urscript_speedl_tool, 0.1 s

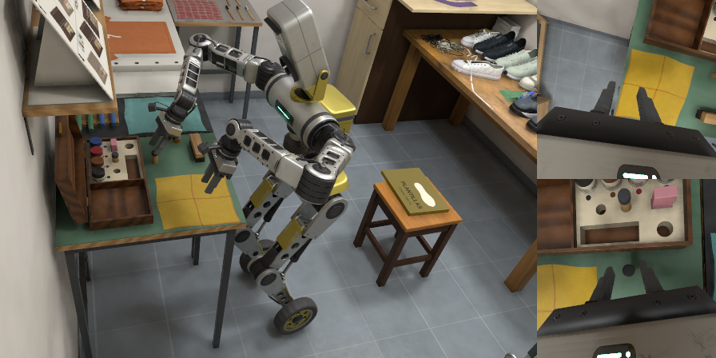R -248 1089 1375, -45 86 -23, -46 0 89, 44. L -42 981 1086, -36 93 -12, -31 0 95, 38. Base. Camera 1965, 9 65 76, 99 -14 0

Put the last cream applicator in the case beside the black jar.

speedl(in_tool([-0.043, 0.004, 0.080, 0.00, 0.00, 0.00]), a=5) # right
rq_move(153) # right
speedl(in_tool([0.000, 0.000, 0.000, 0.00, 0.00, 0.00]), a=5) # left
rq_move(166) # left
set_base([0.000, 0.000, 0.00])
